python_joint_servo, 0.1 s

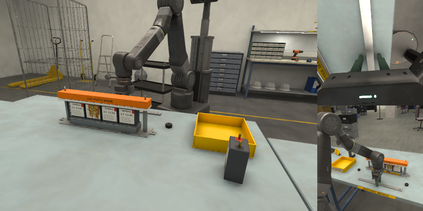R joints 0 31 97 0 52 -113, 491 -62 14, 0 0 -100, -92 -40 0, 42. Torso joints 375. Base. Camera 1039 566 321, -75 -58 -33, -62 78 3
arm.servo_j([-0.007, 0.540, 1.699, 0.000, 0.904, -1.977])
arm.gripper.move(0.042)
torso.move(0.375)
base.move(0.000, 0.000, 0.000)

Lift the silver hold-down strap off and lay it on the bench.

arm.servo_j([-0.009, 0.539, 1.698, 0.000, 0.906, -1.975])
arm.gripper.move(0.064)
